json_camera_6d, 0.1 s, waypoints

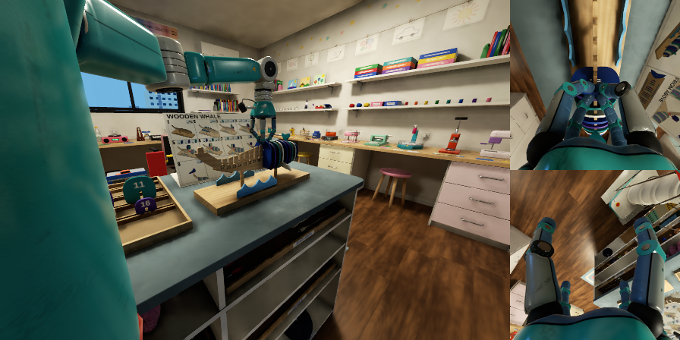R 353 -66 -88, 0 95 30, -62 -23 75, 126, tips 0 -73 123, 72 0 123, 0 72 123, -72 0 123. L 28 -104 595, 1 95 30, -100 -1 7, 6, tips 0 10 122, 10 0 122, 0 -10 122, -9 0 122. Base. Head 52 17. Camera 1090, 0 -95 -30
{"right": {"position": [0.353, -0.066, -0.088], "rotation": [-0.784, 0.182, -0.593, -0.621, -0.234, 0.748], "gripper": 0.126, "thumb": [0.000, -0.073, 0.123], "index": [0.072, 0.000, 0.123], "middle": [0.000, 0.072, 0.123], "ring": [-0.072, 0.000, 0.123]}, "left": {"position": [0.028, -0.104, 0.595], "rotation": [-0.070, 0.300, -0.951, -0.998, -0.013, 0.069], "gripper": 0.006, "thumb": [0.000, 0.010, 0.122], "index": [0.010, 0.000, 0.122], "middle": [0.000, -0.010, 0.122], "ring": [-0.009, 0.000, 0.122]}, "base": [0.000, 0.000, 0.000], "head": [0.901, 0.302]}

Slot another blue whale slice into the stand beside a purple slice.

{"right": {"position": [0.353, -0.066, -0.088], "rotation": [-0.784, 0.183, -0.593, -0.621, -0.234, 0.748], "gripper": 0.126, "thumb": [0.000, -0.073, 0.123], "index": [0.072, 0.000, 0.123], "middle": [0.000, 0.072, 0.123], "ring": [-0.072, 0.000, 0.123]}, "left": {"position": [0.029, -0.100, 0.596], "rotation": [-0.057, 0.299, -0.952, -0.998, -0.008, 0.057], "gripper": 0.000, "thumb": [0.000, -0.006, 0.112], "index": [-0.012, 0.000, 0.106], "middle": [0.002, 0.013, 0.106], "ring": [0.013, 0.000, 0.106]}, "base": [0.000, 0.000, 0.001], "head": [0.896, 0.301]}
